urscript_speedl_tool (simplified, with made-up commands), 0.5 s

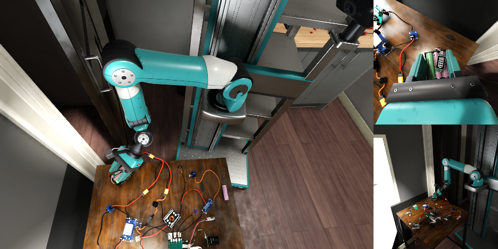R -215 736 221, -54 60 -59, -73 1 68, 44. Camera 1462, 6 85 53, 100 -7 0

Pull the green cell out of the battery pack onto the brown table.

speedl(in_tool([0.002, 0.006, -0.001, 0.13, -0.01, 0.18]), a=5)
rq_move(154)
